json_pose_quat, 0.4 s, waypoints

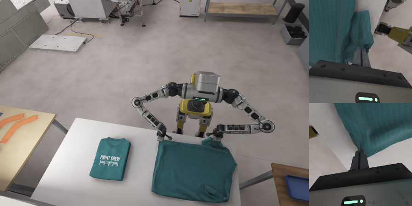R 321 -264 44, -1 0 -100, 99 -16 -1, 3. L 251 186 61, 0 0 -100, -100 -7 0, 3. Base. Camera 876 -134 1391, -57 -17 -81, -21 98 -6
{"right": {"position": [0.321, -0.264, 0.044], "rotation": [0.001, -0.762, -0.647, 0.004], "gripper": 0.003}, "left": {"position": [0.251, 0.186, 0.061], "rotation": [0.003, -0.730, 0.684, 0.000], "gripper": 0.003}, "base": [0.000, 0.000, 0.000]}

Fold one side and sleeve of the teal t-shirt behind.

{"right": {"position": [0.321, -0.271, 0.058], "rotation": [0.001, -0.736, -0.677, 0.004], "gripper": 0.001}, "left": {"position": [0.248, 0.192, 0.083], "rotation": [0.003, -0.730, 0.684, 0.001], "gripper": 0.000}}
